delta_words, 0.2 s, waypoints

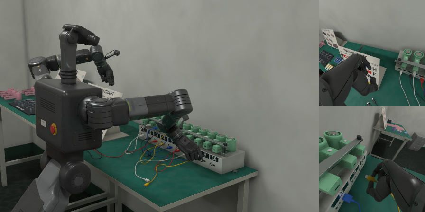R 184 722 1820, 34 91 23, 62 -4 -78, 5, tips 18 33 106, 18 60 108, 7 45 63, -10 43 56, -22 42 51. L -253 454 2231, 27 96 -11, -5 -10 -99, 13, tips 17 -27 107, 17 -67 108, 7 -43 74, -10 -40 66, -22 -40 59. Base. Camera 776, 0 25 97, 100 -1 0

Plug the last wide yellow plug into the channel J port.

R right 14 down 23 away 13 ccw 4 close 5t500505498i501494497m500500500r500500500l500500500 L left 1 down 1 away 1 tipaway 0 open 1t500500500i500500500m500500500r500500500l500500500 B500500500
